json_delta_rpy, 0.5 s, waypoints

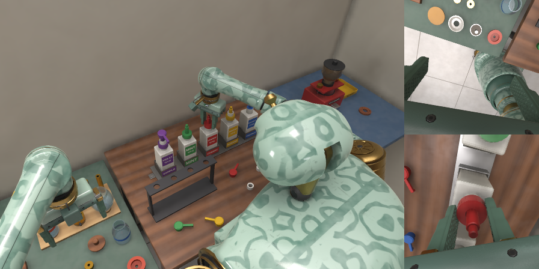R 614 -234 163, 0 0 -100, 94 34 1, 36. L 388 339 329, 0 0 -100, -1 -100 0, 110. Base. Camera -65 345 993, 55 -44 -71, -61 -79 2

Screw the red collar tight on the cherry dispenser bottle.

{"right": {"position": {"x": -0.3, "y": -0.2, "z": -1.1}, "rotation": {"roll": 0.2, "pitch": 0.2, "yaw": -62.1}, "grip": 0.28}, "left": {"position": {"x": 0.0, "y": 0.1, "z": -0.1}}}
